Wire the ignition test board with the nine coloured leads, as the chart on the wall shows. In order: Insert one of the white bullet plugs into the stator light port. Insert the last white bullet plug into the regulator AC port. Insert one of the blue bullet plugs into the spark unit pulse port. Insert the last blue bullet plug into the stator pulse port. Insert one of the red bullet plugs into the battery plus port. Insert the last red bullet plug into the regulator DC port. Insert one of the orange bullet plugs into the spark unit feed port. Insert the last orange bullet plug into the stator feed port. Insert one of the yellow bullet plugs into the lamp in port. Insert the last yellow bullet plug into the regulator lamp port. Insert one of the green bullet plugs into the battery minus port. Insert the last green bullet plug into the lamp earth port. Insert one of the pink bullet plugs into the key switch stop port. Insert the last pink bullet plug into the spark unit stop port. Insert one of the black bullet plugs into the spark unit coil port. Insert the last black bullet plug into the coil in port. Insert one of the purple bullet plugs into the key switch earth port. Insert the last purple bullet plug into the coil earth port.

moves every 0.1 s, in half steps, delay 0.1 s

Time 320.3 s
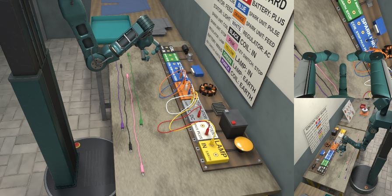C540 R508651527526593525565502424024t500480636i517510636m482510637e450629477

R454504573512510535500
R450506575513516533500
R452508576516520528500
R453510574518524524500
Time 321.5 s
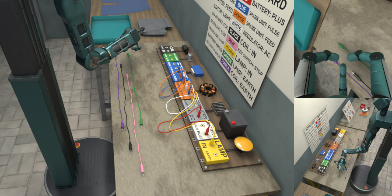C540 R479668572491584554515554417024t500480636i517510636m482510637e441630479

R498542512503506502500
R501516503
hold
hold
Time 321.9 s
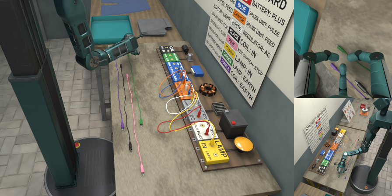C540 R479674574492583555512556418024t500480636i517510636m482510637e441630479

hold
R500500500
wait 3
R497512514500498500500
R494526527
R494538531500498500500
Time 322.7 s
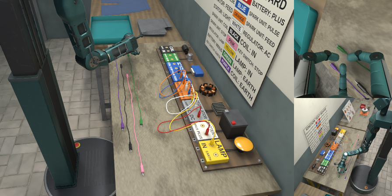C540 R478675575492583555513556418024t500480636i517510636m482510637e442630481

R496540528500498500500
R498536520
R499528511
hold
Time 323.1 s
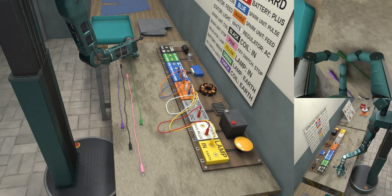C540 R477683580491583555513555418024t500480636i517510636m482510637e445629485

R500506500
Ri500500501
Rt500502500i498499501m502499500
Rt500505500i497498501m504498500
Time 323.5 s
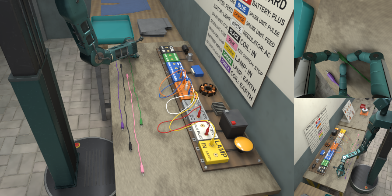C540 R477684581491583555513556418023t500481636i517510636m483510636e445629485

Ri496498500
R498506499t500504500i496498500m504498500
Rt500504500i496498500m504498500
Rt500504500i496498500
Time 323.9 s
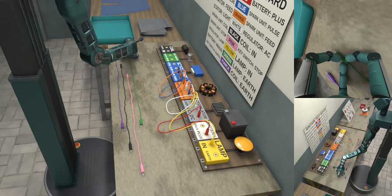C540 R478684581491583555513556418012t500486636i512507636m488507636e445629485

Rt500504500i496498500m504498500
Rt500499500i496498500m501499500
Rt500501499i497498498m503498498
Rt500502498i496497496m504497496
